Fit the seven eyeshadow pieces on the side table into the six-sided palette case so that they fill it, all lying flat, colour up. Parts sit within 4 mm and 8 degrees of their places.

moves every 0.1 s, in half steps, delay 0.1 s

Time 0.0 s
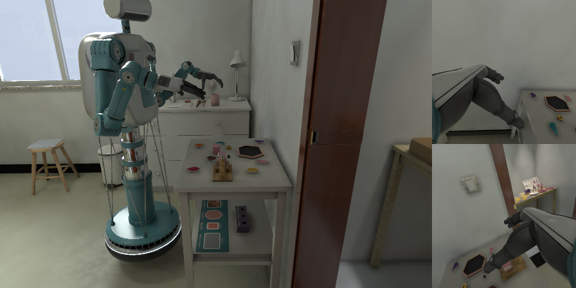C520 R476539495560553560573494432096t515488623i521606624m504606625e388571507 L495553647526566430404512476096t515512623i521394624m504394625e405574674

hold
R500498500 L500504500e497500511
Re507508492 L500512500e492504530
Re513514483 L500522500e490510543
Re517520477 L500530500e491516544
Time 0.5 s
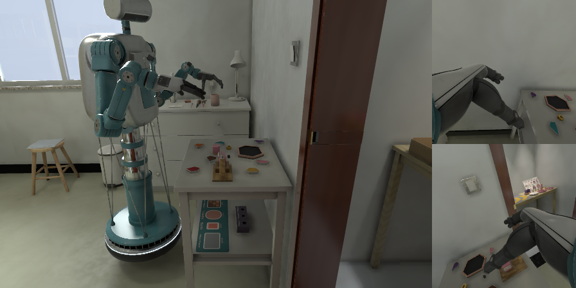C520 R476539495560553560573494432096t515488623i521606624m504606625e389572507 L495555647526567430404512475096t515512623i521394624m504394625e405574677

Re518520476 L502530499e493516541
R500500500e516518479 L500526500e494512538
R500500500e511512487 L498518501e494504534
Re505506493 Le495496528
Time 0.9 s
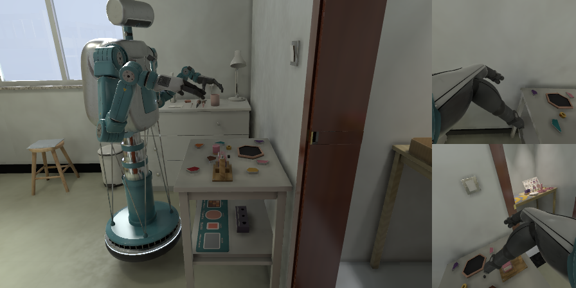C520 R476539495560553560573494432096t515488623i521606624m504606625e392576502 L495561647526567430404511476096t515512623i521394624m504394625e403577686

L500500500
hold
hold
hold
B501498498
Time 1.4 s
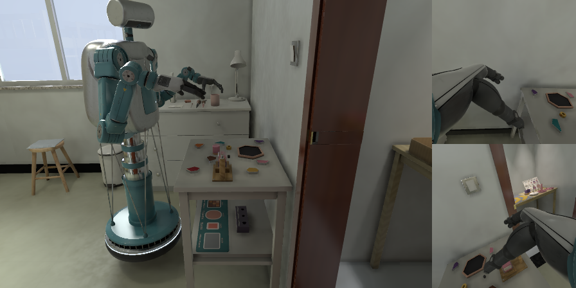C520 R476539495560553560573494432096t515488623i521606624m504606625e393577501 L495561647526566430404512476096t515512623i521394624m504394625e402577689

B504491493
B509482485
B513472477
B517464470
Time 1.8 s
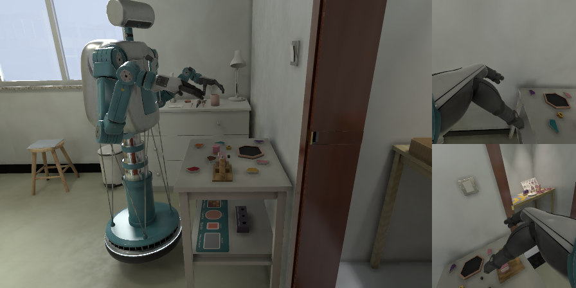C520 R475539487562553558571494430096t515488623i521606624m504606625e391577494 L498561638524566429403512479096t515512623i521394624m504394625e409577681

B520456465
B523450459
B525445455
B527441452
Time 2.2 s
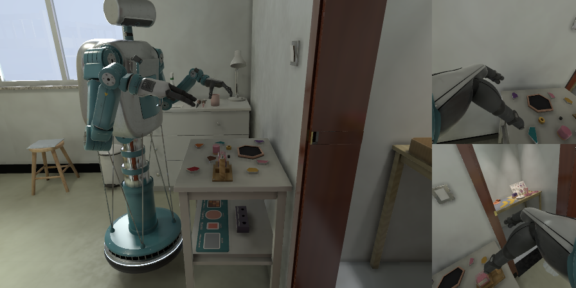C520 R468539456568553550562494422096t515488623i521606624m504606625e385577471 L509561603515566427401512490096t515512623i521394624m504394625e426577655

B527439451
B527439450
B526440451
L499500501 B526443453
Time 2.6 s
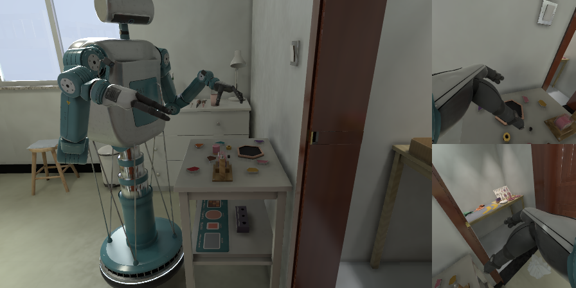C520 R457539421574553541551494414096t515488623i521606624m504606625e378577450 L516561562506567426401511503096t515512623i521394624m504394625e439577628

B524447456
B521453461
B518460467
B515468473
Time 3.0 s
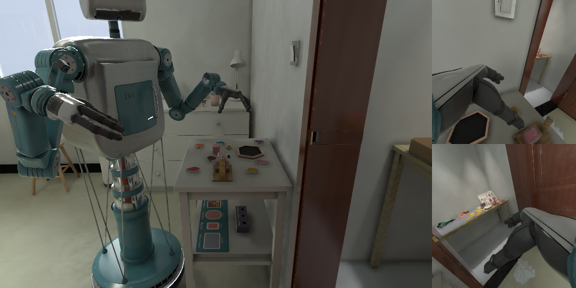C520 R438539385580552530538494408096t515488623i521606624m504606625e363577423 L517561515495567426402511517096t515512623i521394624m504394625e451577589

B512477480
B507486488
hold
hold
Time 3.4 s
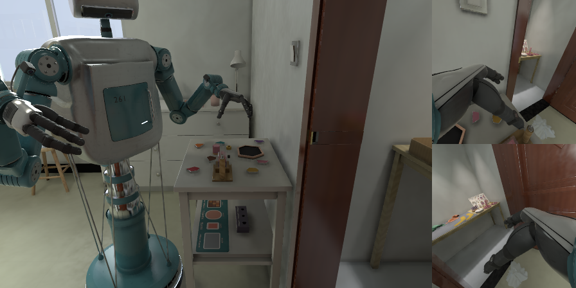C520 R430540373581552526534494406096t515488623i521606624m504606625e359577417 L516561499491567426403511522096t515512623i521394624m504394625e453577579

hold
hold
hold
hold
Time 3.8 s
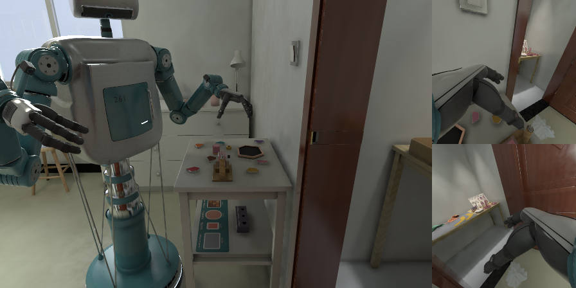C520 R430539373581553526534494406096t515488623i521606624m504606625e358577417 L516561500491566426403512522096t515512623i521394624m504394625e453577580

hold
hold
hold
E508498
E528494
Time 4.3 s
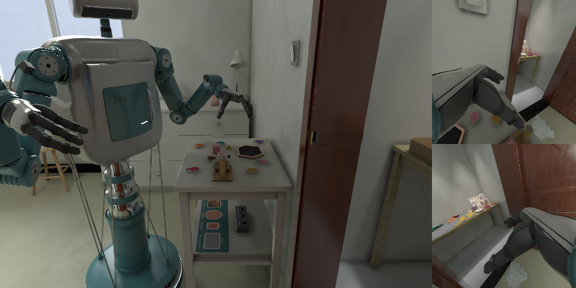C520 R430539373581553526534494406096t515488623i521606624m504606625e358577417 L516561499491566426403512522096t515512623i521394624m504394625e453577579

E558488
E591481
E619475
E640471
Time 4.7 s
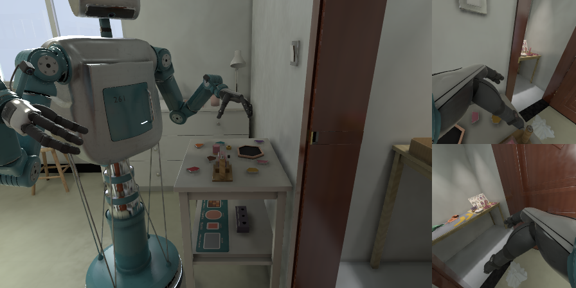C520 R430539373581553526534494406096t515488623i521606624m504606625e358577417 L516561499491566426403512522096t515512623i521394624m504394625e453577579

E652469
E653468
E644470
E624474
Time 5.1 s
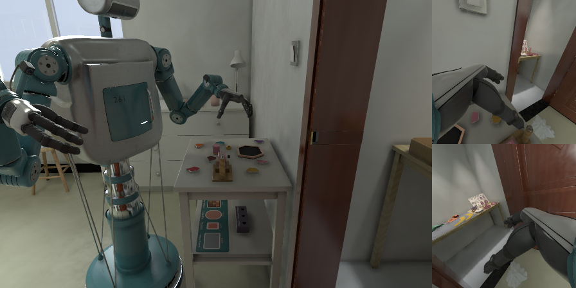C520 R430539373581553526534494406096t515488623i521606624m504606625e358577417 L516561499491566426403512522096t515512623i521394624m504394625e453577579

E597480
E563487
hold
hold
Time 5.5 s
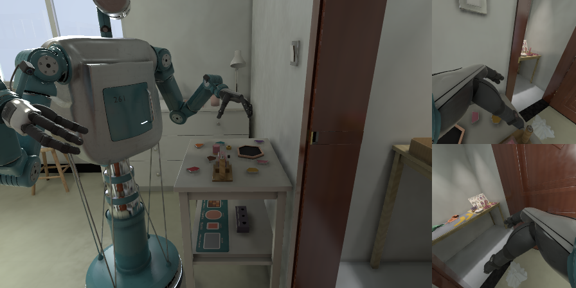C520 R430539373581553526534494406096t515488623i521606624m504606625e358577417 L516561499491566426403512522096t515512623i521394624m504394625e453577579

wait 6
Li501500500
Li502500500m501500500
Lm502500500
hold
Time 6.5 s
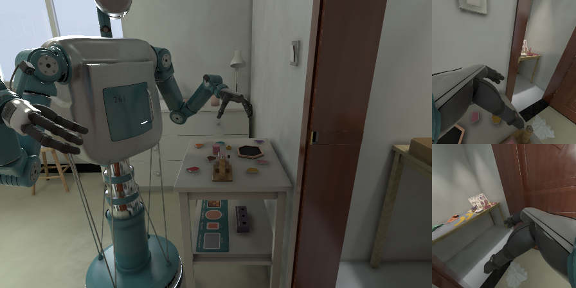C520 R430539373581553526534494406096t515488623i521606624m504606625e358577417 L516561499491566426403512522096t515512623i523395624m505394625e453577579

hold
Li501500500
hold
Li501502501
L498506506503502499500t500495501i500509501m500506500
L493516512508504496500t500489501i500514501m500512500
L487528525515508493500t500488501i500512500m500512500
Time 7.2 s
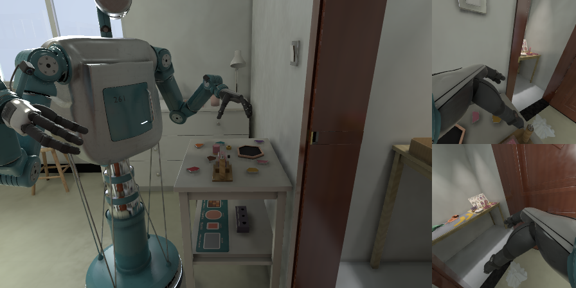C520 R430539373581553526534494406096t515488623i521606624m504606625e358577417 L516562500491568427403512523096t515509624i524401626m506397625e453577580

L481540534522512491500t500494500i500503499m500510500
L477548540528514489500t500495500i500502500
L474552542528516487500t500495500i500503500m500502500
L471554543530518488500t500486501i499508501m500505500
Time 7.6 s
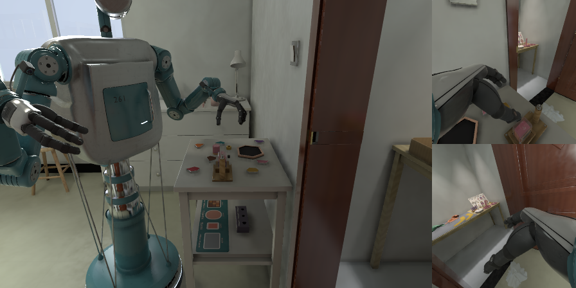C520 R430539373581553526534494406096t515488623i521606624m504606625e358577417 L512571508490579440407514534076t515499624i524408625m506409625e449574588

L470554540530520488500t500496500i500502500m500502500
L468552540530520488500t500502500i500498500m501500500
L465548538529520490500
L463546536529520490500
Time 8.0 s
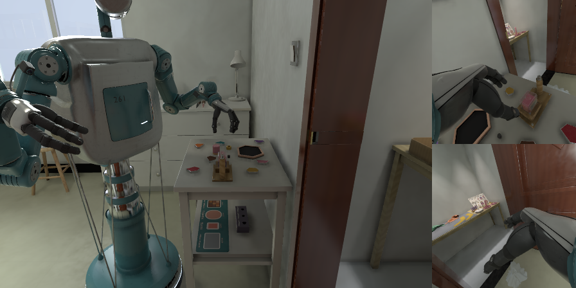C520 R430539373581553526534494406096t515488623i521606624m504606625e358577417 L505583517491591459414513549069t515494625i524411626m506410625e442568597

L462546533528522489500t500501500
L464548529528524489500
L463548525527524491500
L466552517527524491500
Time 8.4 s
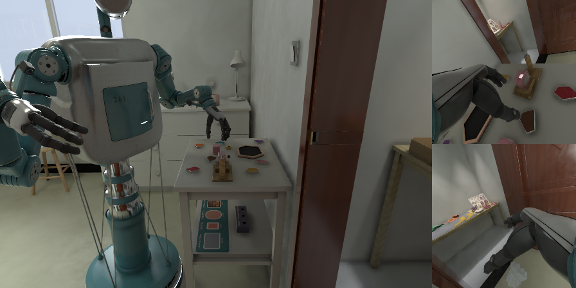C520 R430539373581553526534494406096t515488623i521606624m504606625e358577417 L498593525494598480424509565072t515497625i524410626m507410625e437562604

L469556510527524491500
L478552502522520491500
L488538498515514493500
L496522494508508496500
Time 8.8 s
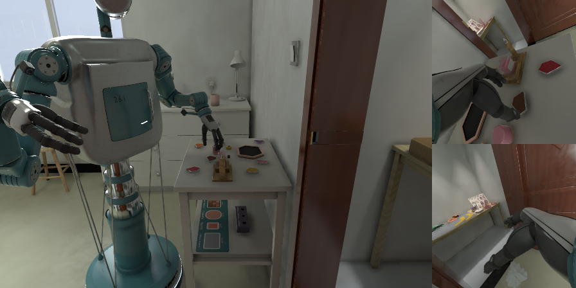C520 R430539373581553526534494406096t515488623i521606624m504606625e358577417 L492605527499600498436501577072t515497625i524410626m507410625e436560606

L500514496503504499500
hold
L500502500500502500500
hold
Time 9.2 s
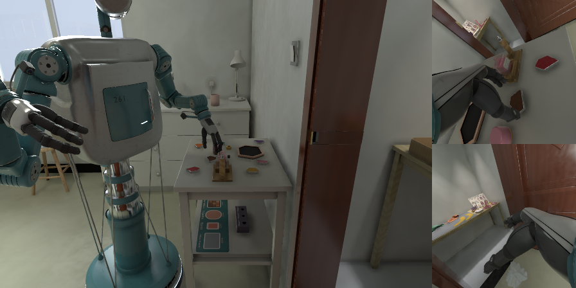C520 R430539373581553526534494406096t515488623i521606624m504606625e358577417 L492606526500600500438500578072t515497625i524410626m507410625e437561605

hold
L498518499
L497536501
L497546503
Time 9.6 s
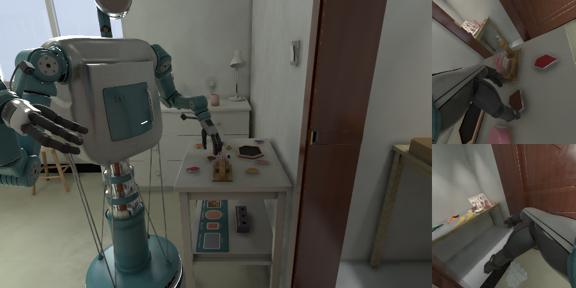C520 R430539373581553526534494406096t515488623i521606624m504606625e358577417 L492609526500600500438500579072t515497625i524410626m507410625e437561605

L499546504
L499536502
L499522502
hold
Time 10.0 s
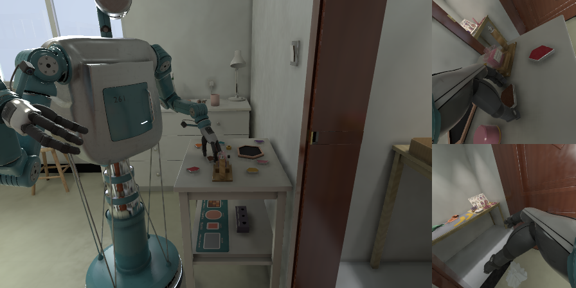C520 R430539373581553526534494406096t515488623i521606624m504606625e358577417 L491617527500600500438500579072t515497625i524410626m507410625e434562604

L500502500
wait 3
L500502500
L500504500
hold
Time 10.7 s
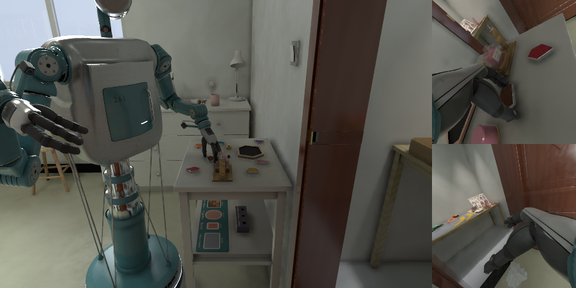C520 R430539373581553526534494406096t515488623i521606624m504606625e358577417 L491618527500600500438500579072t515497625i524410626m507410625e434562604

hold
Lt500496500i500504500m500505500
L500500500
Li500504500
Lt500496500i500505500m500505500
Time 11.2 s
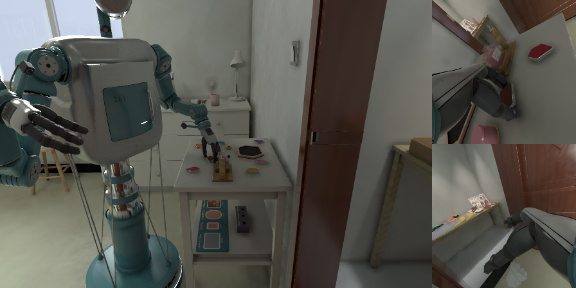C520 R430539373581553526534494406096t515488623i521606624m504606625e358577417 L491618527500600500438500579066t515494625i524413625m507413625e434562604

Lm500505500
Lt500496500i500505500m500505500
Lt500496500i500505500m500505500
Li500505500m500505500
Lt500496500i500505500m500505500
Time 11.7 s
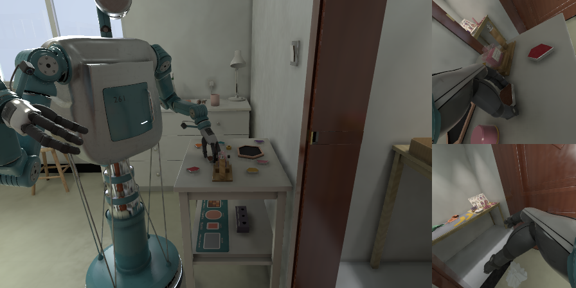C520 R430539373581553526534494406096t515488623i521606624m504606625e358577417 L491618527500600500438500579056t515490625i524419626m507419625e434562604

Lt500496500i500505500m500505500
L500500500t500496500i500505500m500505500
Lt500496500i500505500m500505500
Lt500499500i500501500m499500500
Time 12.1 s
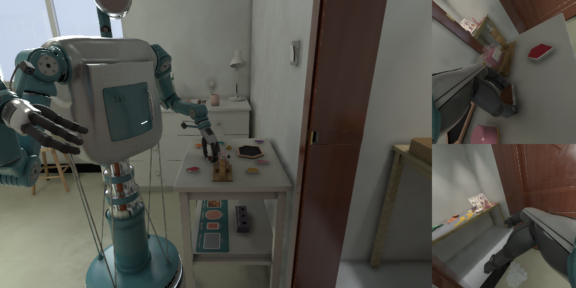C520 R430539373581553526534494406096t515488623i521606624m504606625e358577417 L491618527500600500438500579047t515487625i524425626m507425625e434562604

Lt500493499i500502499m500502499
Lt501488499i500504499m500504499
L500496500t501486498i499506499m500506498
L500488500
L504476501t501486498i499508499m499508498
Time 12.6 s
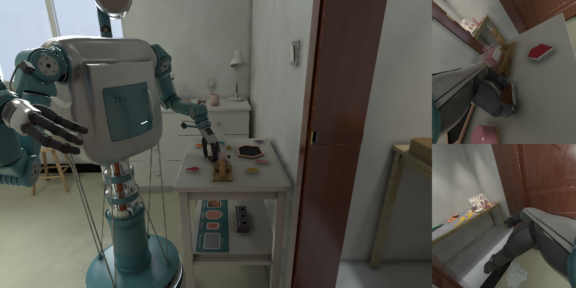C520 R430539373581553526534494406096t515488623i521606624m504606625e358577417 L491618527500600500438500579045t515485624i524425625m507425625e434562604

L508464503500502500500
L524452511500510500500t500486498e539476521
L547438522500520500500e572452535
L555438529500530500500e584432544
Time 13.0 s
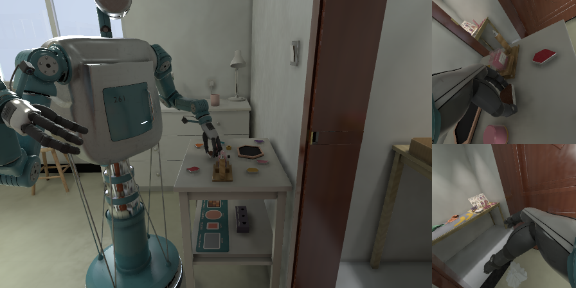C520 R430539373581553526534494406096t515488623i521606624m504606625e358577417 L493611528500600500440500580044t516485624i524426625m506426625e438560606

L543450533500536500500e575422540
L533466533500538500500e558426532
L533478533500538500500e550438521
L539488533500540500500e548452509
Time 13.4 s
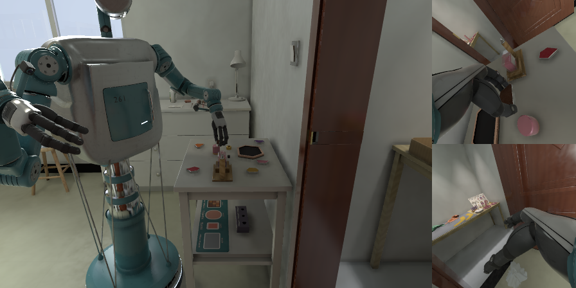C520 R430539373581553526534494406096t515488623i521606624m504606625e358577417 L503600535500600500462500592044t515485624i524426625m506426625e453545615

L545496534500540500500
L549502535500540500500
L549508535500538500500
L549512535500538500500
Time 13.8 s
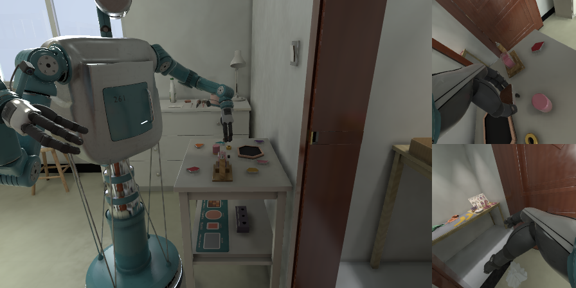C520 R430539373581553526534494406096t515488623i521606624m504606625e358576417 L513599543500600500493500600044t515485624i524426625m506426625e465536615

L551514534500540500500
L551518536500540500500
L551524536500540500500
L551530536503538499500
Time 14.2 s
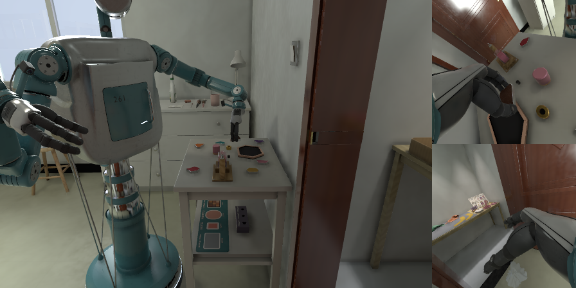C520 R430539373581553526534494406096t515488623i521606624m504606625e358576417 L523602549500600499517501598044t515485624i524426625m506426625e474536610

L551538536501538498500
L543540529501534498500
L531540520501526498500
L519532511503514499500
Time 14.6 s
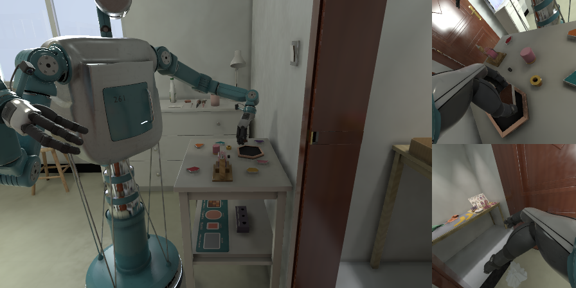C520 R430539373581553526534494406096t515488623i521606624m504606625e358576417 L533610557500600499545501589044t515485624i524426625m506426625e484545597

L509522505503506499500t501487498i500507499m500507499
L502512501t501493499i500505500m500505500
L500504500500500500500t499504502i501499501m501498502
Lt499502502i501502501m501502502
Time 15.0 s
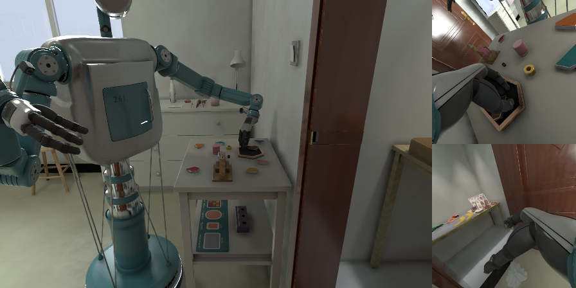C520 R430539373581553526534494406096t515488623i521606624m504606625e358576417 L535614558500600500549500587022t516471622i523434624m506434624e485547594

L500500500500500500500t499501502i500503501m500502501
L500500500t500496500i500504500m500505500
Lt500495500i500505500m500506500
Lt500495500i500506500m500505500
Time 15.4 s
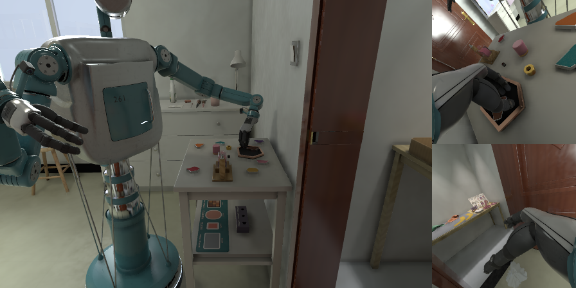C520 R430539373581553526534494406096t515488623i521606624m504606625e358576417 L535614558500600500549500587020t515472624i524437626m506436625e485547594

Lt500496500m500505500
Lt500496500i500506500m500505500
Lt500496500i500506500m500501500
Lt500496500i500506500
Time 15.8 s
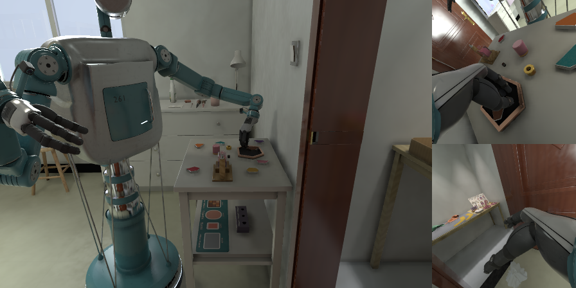C520 R430539373581553526534494406096t515488623i521606624m504606625e358576417 L535614558500600500549500587010t515467624i524443626m507441626e485547594

Lt500495500i500505499m500499499
Lt500504500i500491499m500496499
L503496499500496500500t500511500i500485500m500489499
L503492497500492500500t500517500i500483500m500485500
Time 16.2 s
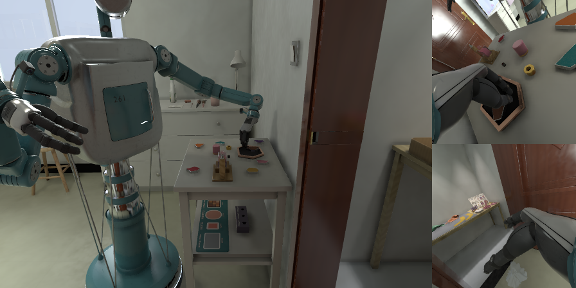C520 R430539373581553526534494406096t515488623i521606624m504606625e358576417 L535614558500600500549500587003t515463624i524448625m507441625e485547594

L506492496500488500500t500519500i500480500m500483500
L508494495500482500500t500515500i500485500m500488501
L514492492500474500500t500509500i500489500
L517492489500468500500
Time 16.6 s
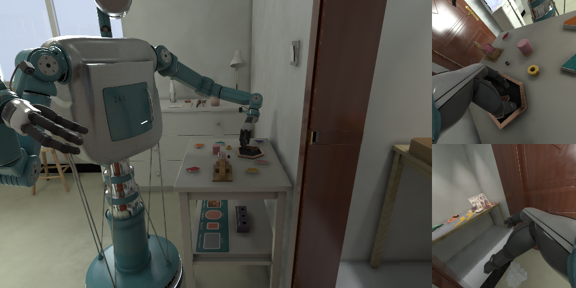C520 R430539373581553526534494406096t515488623i521606624m504606625e358576417 L537613557500600500539500592047t515484625i524423625m507421625e484546596

L517496489500464500500
L517498489500464500500
L517498489500464500500
L519496488500464500500
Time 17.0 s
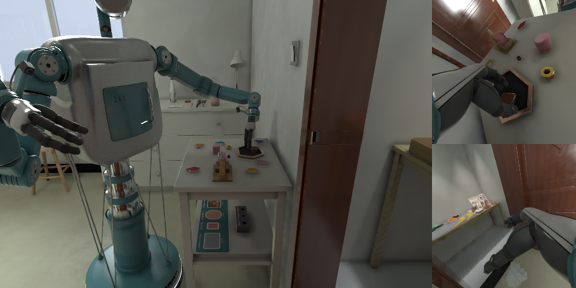C520 R430539373581553526534494406096t515488623i521606624m504606625e358576417 L540612555500600500518500598051t515487625i524420625m507420626e482546597

L519498488500464500500
L516498491500468500500
L511500493499478497500
L506500496499486497500
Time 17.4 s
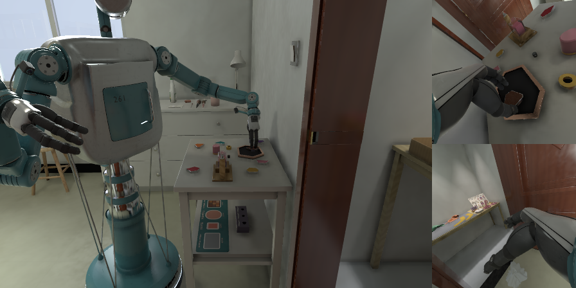C520 R430539373581553526534494406096t515488623i521606624m504606625e358576417 L543611552499600500493500600051t515487625i524420625m507420626e481546599

L503500497500492500500
hold
hold
hold
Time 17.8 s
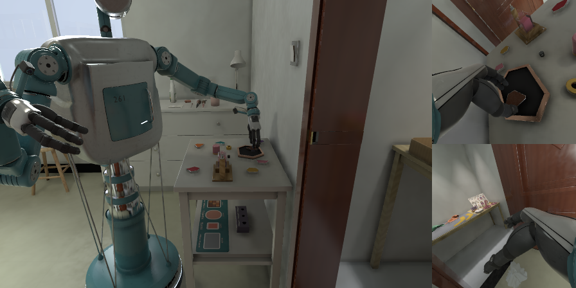C520 R430539373581553526534494406096t515488623i521606624m504606625e358576417 L544611552500600500486500599051t515487625i524420625m507420626e480546600

L498508499500502500500
L498518499500504500500
L498524499500504500500
L498524499500504500500
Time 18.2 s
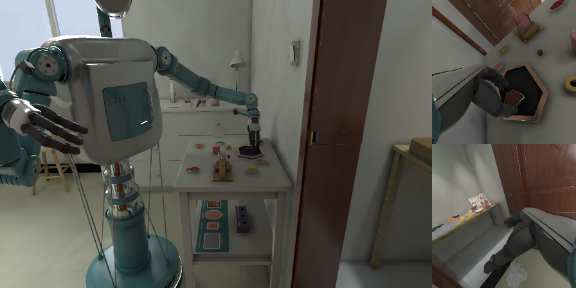C520 R430539373581553526534494406096t515488623i521606624m504606625e358576417 L544614552500600500488500599051t515487625i524420625m507420626e480547599

L498518499500504500500
L500510500
hold
L499502502
